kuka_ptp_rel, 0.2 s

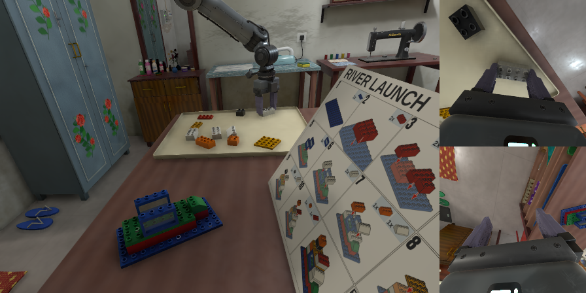R joints -22 5 -15 119 -15 -97 31, 280 -146 212, 0 0 -100, 0 100 0, 94. L joints -26 24 63 42 -47 -40 -14, -31 663 27, 0 0 -100, -19 98 0, 62. Torso joints 663. Base. Camera 809 172 351, -85 28 -45, 35 93 -9

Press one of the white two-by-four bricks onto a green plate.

L: PTP_REL {A1 -1.04, A2 -0.98, A3 0.93, A4 3.55, A5 -2.08, A6 -1.55, A7 2.16}
L: GRIP(51.5)
